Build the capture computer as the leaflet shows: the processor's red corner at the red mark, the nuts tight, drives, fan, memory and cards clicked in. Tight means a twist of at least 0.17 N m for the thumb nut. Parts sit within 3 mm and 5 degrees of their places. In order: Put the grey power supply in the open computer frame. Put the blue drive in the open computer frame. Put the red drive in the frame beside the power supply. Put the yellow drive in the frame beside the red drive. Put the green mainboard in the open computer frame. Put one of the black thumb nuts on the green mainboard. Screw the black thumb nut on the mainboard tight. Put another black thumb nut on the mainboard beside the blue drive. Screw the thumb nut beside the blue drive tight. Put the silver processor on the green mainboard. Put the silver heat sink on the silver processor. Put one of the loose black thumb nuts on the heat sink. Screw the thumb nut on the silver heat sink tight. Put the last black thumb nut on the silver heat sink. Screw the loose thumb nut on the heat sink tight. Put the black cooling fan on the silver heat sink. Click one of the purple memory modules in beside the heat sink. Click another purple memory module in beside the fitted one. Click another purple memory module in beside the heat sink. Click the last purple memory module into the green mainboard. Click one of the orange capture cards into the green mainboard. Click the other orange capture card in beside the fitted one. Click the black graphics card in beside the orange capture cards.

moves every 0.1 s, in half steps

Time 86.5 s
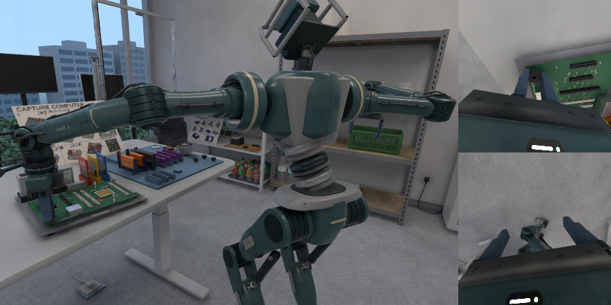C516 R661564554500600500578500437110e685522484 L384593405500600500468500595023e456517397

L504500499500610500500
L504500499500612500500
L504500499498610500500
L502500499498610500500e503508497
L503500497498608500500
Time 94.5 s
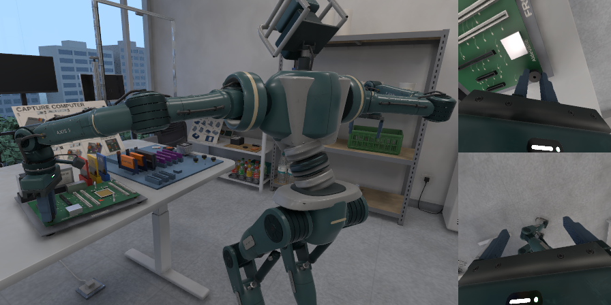C516 R661564554500600500578500437110e685522484 L384594405500600500514500401022e457521396

L502500499500522500500
hold
hold
L500500498500452500510e502506499
L500500498500406498506
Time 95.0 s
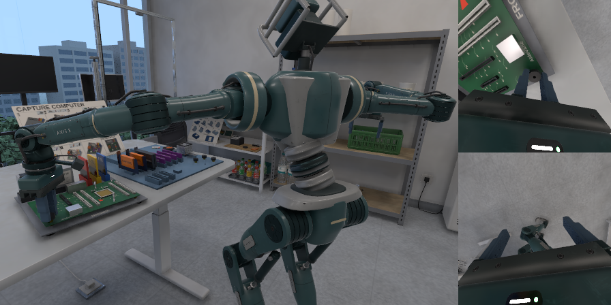C516 R661564554500600500578500437110e685522484 L384594405500600500509500400023e457521396

L500498500500392498500
L500500502500390500500
L500500500500390500500
L500500498500388500500
L500500502500390500500
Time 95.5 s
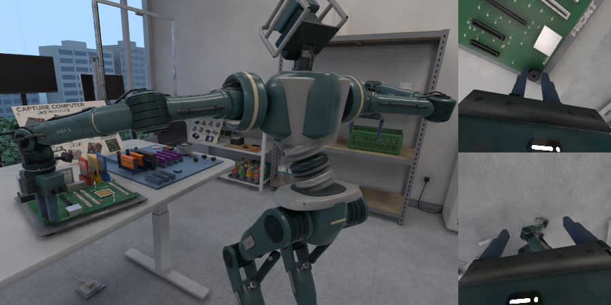C516 R661564554500600500578500437110e685522484 L385594405500600500594500466028e457520396

L500500502500390498500e497502503
L500500500500390498500
L500500500500388500500
L500500500500388500500
L500500498500390500500
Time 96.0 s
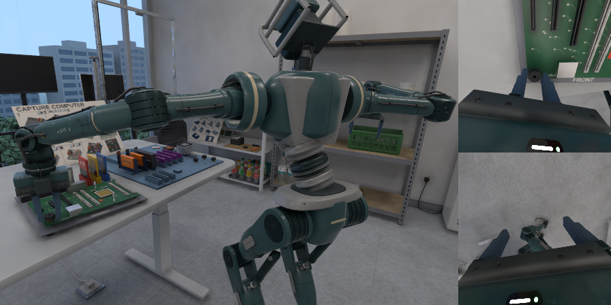C516 R661564554500600500578500437110e685522484 L384594405500600500583500556028e456519396

L500500500500390500500
L500500500500390498500e500500500
L500500500500390498500
L500500500500390500500
L500500500500392500500
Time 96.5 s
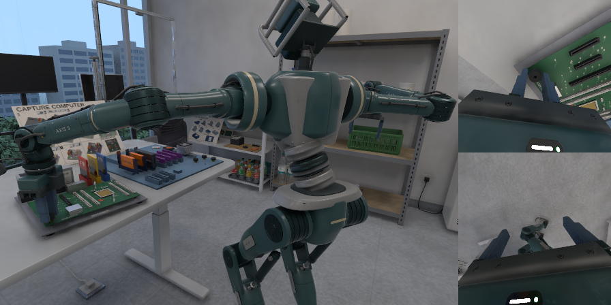C516 R661564554500600500578500437110e685522484 L384594405500600500482500598028e456518397

L500500500500390500500
L500500500500390500500
L500500502500392500500
L500500500500390500500e500500500
L500500500500388500500
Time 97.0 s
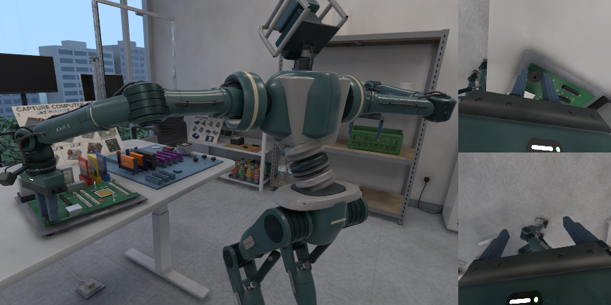C516 R661564554500600500578500437110e685522484 L384594405500600500410500544028e455516397

L500500500500390500500
L500500500500392500500
L500500500500390500500
L500500500500390500500
L500500502500390500500
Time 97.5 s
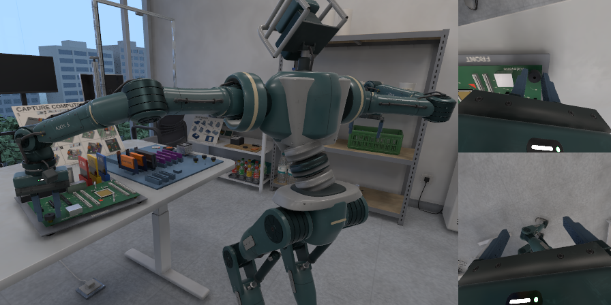C516 R661564554500600500578500437110e685523484 L384594405501600499424500435028e455514398

L500500502500398500500
L500500500500438500500e498502500
L500500500500476500500
L500500498
hold
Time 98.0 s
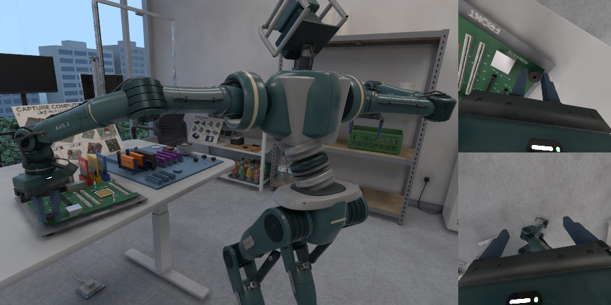C516 R661564554500600500578500437110e685522484 L384593405501600500464500407028e454513398

hold
hold
L500500500500548500472
L500500500502594500500
L500500500502608500500
L500500500500610500500
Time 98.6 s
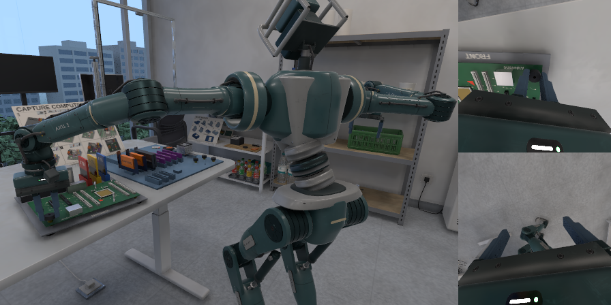C516 R661564554500600500578500437110e685522484 L384593405501600500414501449022e455514398

L500500500500610502500
L500500500500610502500
L500500500500612500500
L500500500500610500500e500512498
L502500500500612500500
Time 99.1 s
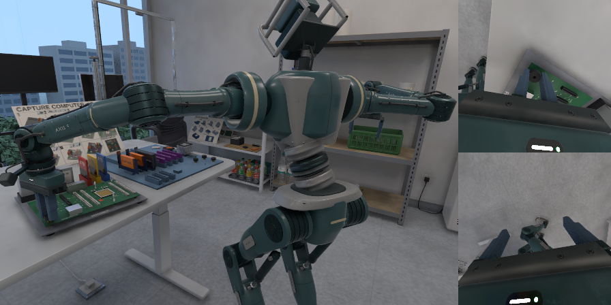C516 R661564554500600500578500437110e685522484 L384594405501600500412500548022e455516397

L502500500500610502500
L502500500500610502500
L502500499500612500500
L502500499500612500500
L502500499500610500500
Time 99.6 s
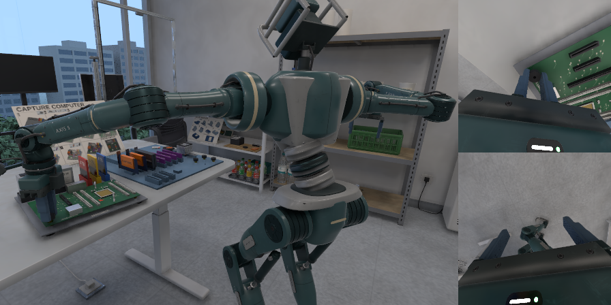C516 R661564554500600500578500437110e685522484 L384594405500600500499500600022e456518397

L502500499500610500500
L502500499500610500500e501508496
L502500499500610500500
L502500499500610500500
L502500499500610500500
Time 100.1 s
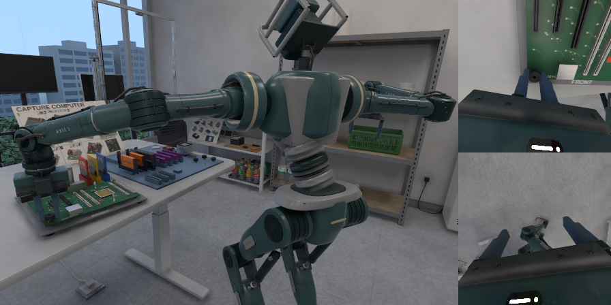C516 R661564554500600500578500437110e685522484 L384594405500600500586500551022e456519396

L500500498500612500500
L500500498500610500500
L500500498500610502500e507510496
L500500498500610502500
L500500498500610500500
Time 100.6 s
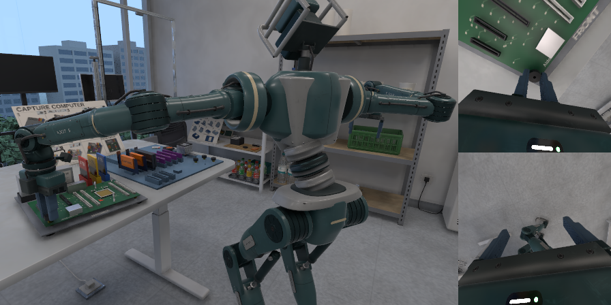C516 R661564554500600500578500437110e685522484 L384594405501600500588499452022e456521396

L500500498500610500500
L500500498500612502500
L500500498500610502500
L500500498500602500500
L500500498500564500500
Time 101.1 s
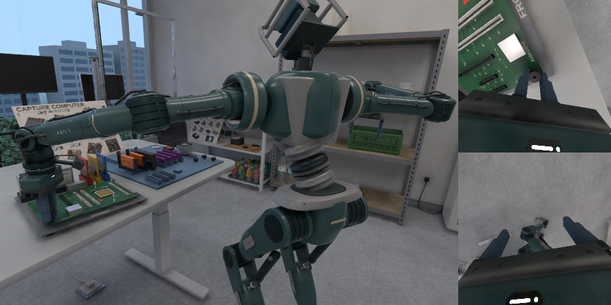C516 R661564554500600500578500437110e685522484 L384594405500600500509500400022e456521396

hold
hold
L500500498500500500500
hold
hold
L500500498500450500510
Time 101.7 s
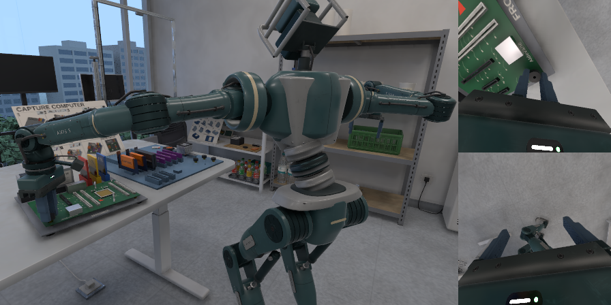C516 R661564554500600500578500437110e685522484 L384594405500600500504500400022e457521396

L500500498500402500506e502506499
L500500498500386500500
L500500502500386500500
L500500500500386500500
L500500500500388500500
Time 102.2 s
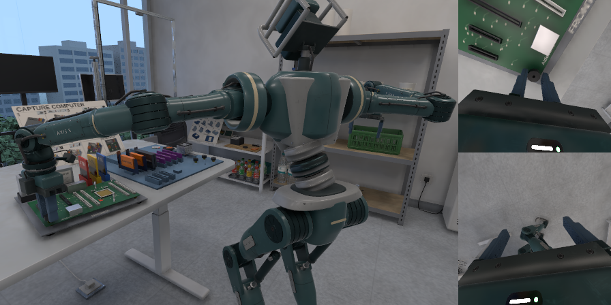C516 R661564554500600500578500437110e685523484 L385594405500600500591500459028e457521396

L500500502500386500500
L498500501500386500500
L500500502500386500500
L500500500500386500500
L500500500502388500500e500500498
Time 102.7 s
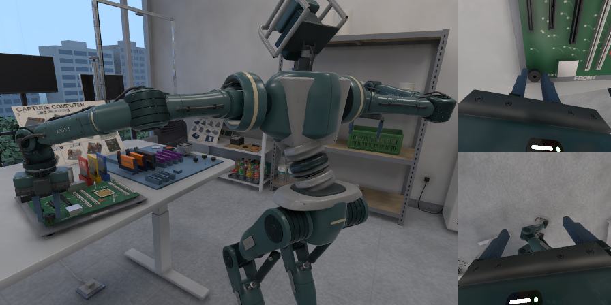C516 R661564554500600500578500437110e685523484 L384594405500600500579500561028e456519396

L500500500502386500500
L500500500500386498500
L500498500500386498500
L500500500500388500500
L500500500500386500500e498500500
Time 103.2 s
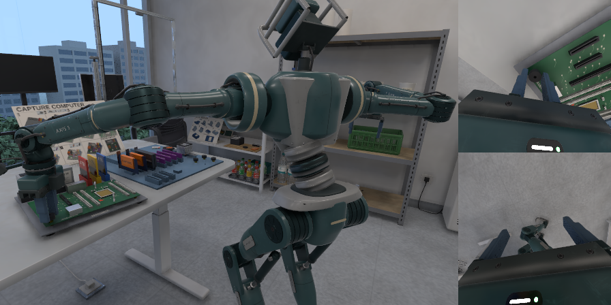C516 R661564554500600500578500437110e685523484 L384594405500600500484500599028e456517397

L500500500500386500500
L500500500500386500500
L502500500500388498500
L500500500500388500500
L500500500500386500500
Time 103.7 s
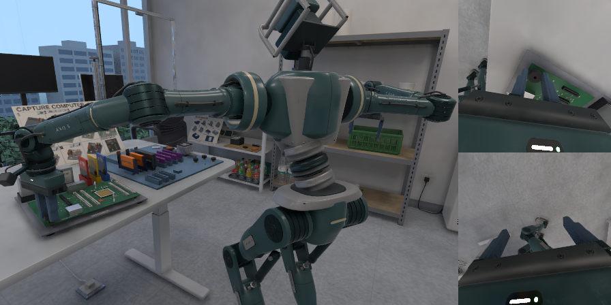C516 R661564554500600500578500437110e685522484 L384594405500600500405500532028e455516397

L500500502500388500500e498498501
L500500500500386500500
L500502500500386500500
L500500498500386500500
L500500500500394500500
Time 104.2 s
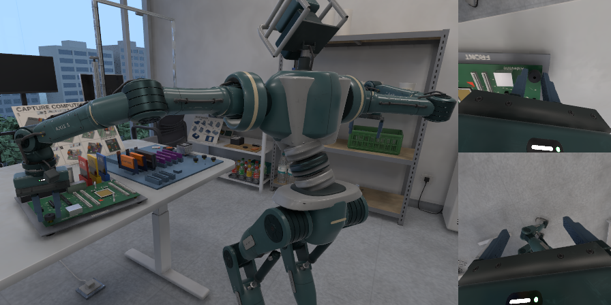C516 R661564554500600500578500437110e685522484 L384594405500600500426500433028e455514398

L500500500500434500500
L500500502500476500500
hold
L500500500
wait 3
L500500498
hold
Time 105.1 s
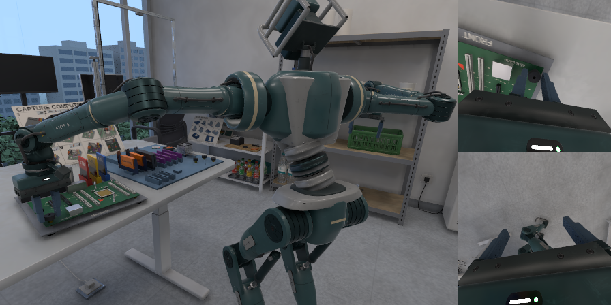C516 R661564554500600500578500437110e685522484 L384594405500600500441500420028e455514398

hold
hold
L500500500500544500472
L500500500500588500500
L500500500500602500500e505514495
L500500500500602500500
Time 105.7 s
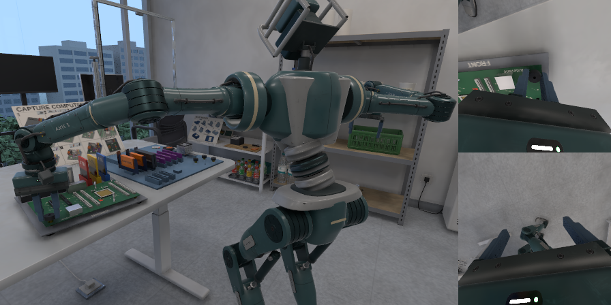C516 R661564554500600500578500437110e685522484 L384594405500600500408500460024e455515397

L500500500500604500500
L500500500500606500500
L500500498500604500500
L500500498500604500500
L502500499500604500500
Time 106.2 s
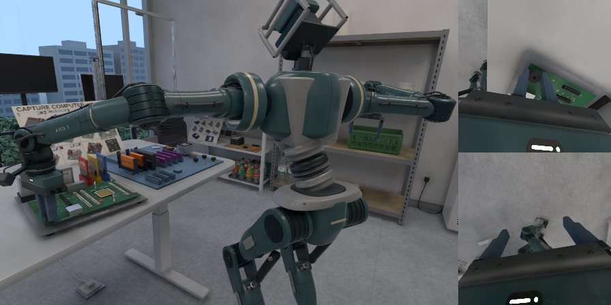C516 R661564554500600500578500437110e685523484 L384594405501600500411501546024e455517397

L502500499502602500500
L502500499502606500500
L502500499500606500500
L502500499500602500500
L503500497500598500500
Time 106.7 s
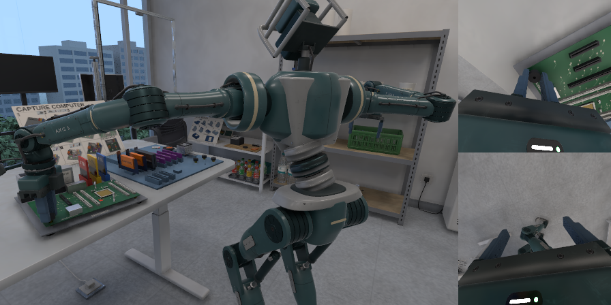C516 R661564554500600500578500437110e685523484 L384594405500600500499500600024e455518397

L503500497500574500500
L503500497500548500500e503508495
L503500497500536500500
L503500497500534500500
L503500497500534500500
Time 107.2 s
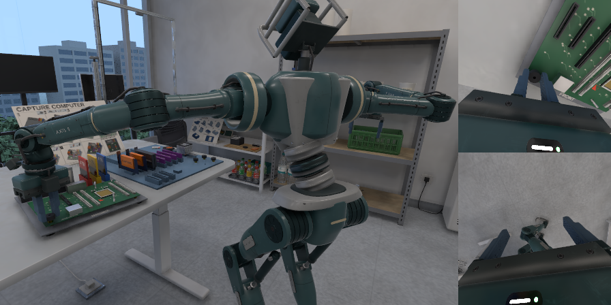C516 R661564554500600500578500437110e685522484 L384594405500600500548500588024e456519397

L503500497500538500500
L503500497500562500500
L503500497500588500500
L501500494500600500500
L501500494500604500500
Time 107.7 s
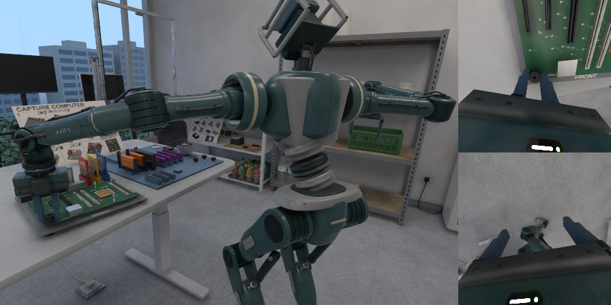C516 R661564554500600500578500437110e685522484 L384594406501600501592499539024e456520396

L501500494498604501500
L501500494498604501500
L501500494500602502500
L500500500500486500500
hold
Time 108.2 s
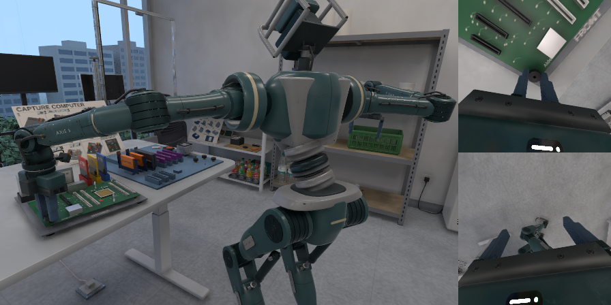C516 R661564554500600500578500437110e685522484 L384594405500600500597500477023e456520396

hold
hold
hold
L501500502500520500500
L501500502500542500500
